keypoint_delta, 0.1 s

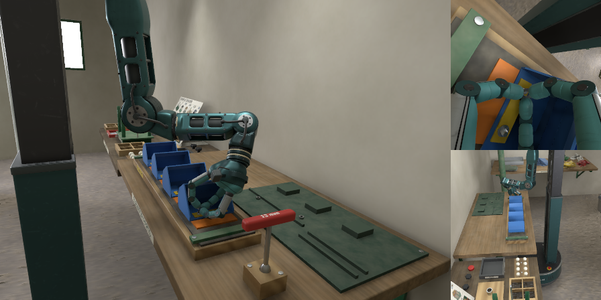R -52 336 661, -60 80 -3, -45 -31 84, 10, tips 0 -13 136, 12 7 136, -11 7 136. Base. Camera 1242, 1 26 97, 100 -4 0

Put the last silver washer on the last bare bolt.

R500502500498499504502501496t500501499i498499499m502499499 B500500500
